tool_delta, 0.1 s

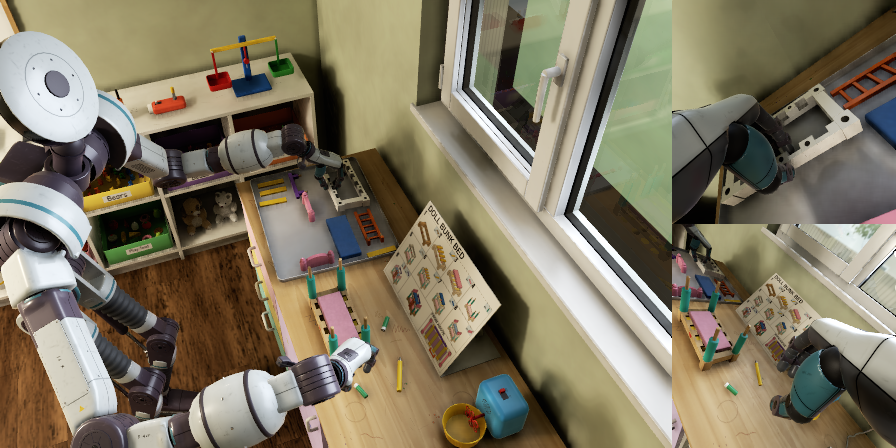R -16 1289 774, 9 99 12, 62 -15 77, 40, tips 22 28 153, 33 88 154, 9 88 154. L -89 1518 1701, 0 100 0, -96 0 -29, 12, tips 22 -40 152, 34 -72 155, 9 -72 154. Base. Camera 1564, -3 71 70, 100 5 0

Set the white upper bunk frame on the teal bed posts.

R500500500500500500501t500500500i500500500m500500500 L540514470500500500488t504469487i497517493m499516492 B500500500
